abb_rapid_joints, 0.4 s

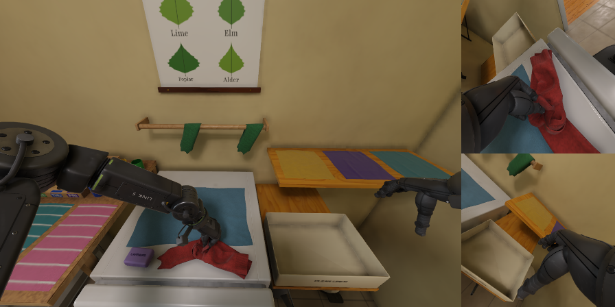R joints 35 126 -29 131 103 -44 26, 375 -386 370, 0 0 -100, 100 0 0, 81, tips 13 -10 103, 18 89 104, 3 90 105, -11 90 102, -24 88 86. L joints 115 26 -138 115 -78 30 172, 414 80 146, -5 31 -95, -14 94 31, 0, tips 11 -38 105, 19 -43 106, 2 -44 107, -11 -38 103, -23 -40 92. Torso joints 715. Base. Head 0 32. Camera 142 -1 668, 85 0 -53, 0 -100 0
T_ROB_R: MoveAbsJ [34.5,126.3,-29.2,131.1,103.5,-44.4,26.5], vmax, fine, tool0;
T_ROB_R: g_MoveTo 80.6;
T_ROB_R: Set_thumb [12.5,-10.4,103.3];
T_ROB_R: Set_index [17.7,89.0,104.3];
T_ROB_R: Set_middle [3.3,89.6,105.3];
T_ROB_R: Set_ring [-10.5,89.9,102.2];
T_ROB_R: Set_little [-23.7,87.8,85.8];
T_ROB_L: MoveAbsJ [114.5,26.2,-138.0,114.7,-78.4,30.0,171.7], vmax, fine, tool0;
T_ROB_L: g_MoveTo 0.0;
T_ROB_L: Set_thumb [10.7,-37.7,104.8];
T_ROB_L: Set_index [18.5,-43.1,105.8];
T_ROB_L: Set_middle [1.6,-44.3,106.9];
T_ROB_L: Set_ring [-10.9,-38.2,102.6];
T_ROB_L: Set_little [-23.5,-39.9,91.6];
Set_torso [714.8];
Set_base [0.0,0.0,0.0];
Set_head [0.0,31.6];

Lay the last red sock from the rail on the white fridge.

T_ROB_L: MoveAbsJ [114.5,26.2,-137.8,114.6,-78.2,30.1,171.4], vmax, fine, tool0;
T_ROB_L: g_MoveTo 8.7;
T_ROB_L: Set_thumb [12.4,-25.0,104.2];
T_ROB_L: Set_index [17.7,-55.5,105.4];
T_ROB_L: Set_middle [3.2,-55.4,105.8];
T_ROB_L: Set_ring [-11.5,-54.6,103.1];
T_ROB_L: Set_little [-24.0,-57.7,92.2];
